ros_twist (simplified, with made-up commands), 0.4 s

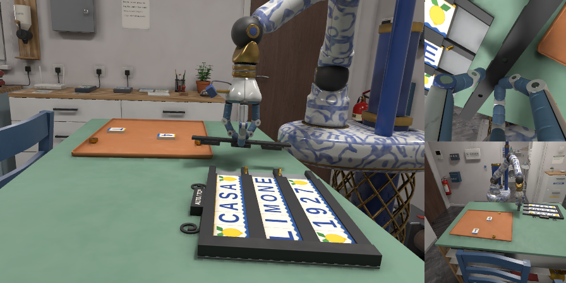R 423 302 72, 1 6 -100, -14 -99 -6, 17, tips 0 -24 146, 5 12 142, -5 12 141. Base. Camera 593 1081 259, -12 -96 -24, -99 12 4

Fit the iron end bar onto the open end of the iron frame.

twist: {linear: {x: -0.083, y: 0.144, z: -0.049}, angular: {x: -0.02, y: -0.01, z: -0.04}}
gripper: {position: 0.017}
thumb: {thumb_x: 0.000, thumb_y: 0.000, thumb_z: 0.000}
index: {index_x: 0.000, index_y: 0.000, index_z: 0.000}
middle: {middle_x: 0.000, middle_y: 0.000, middle_z: 0.000}
cmd_vel: {linear: {x: 0.000, y: 0.000}, angular: {z: 0.000}}
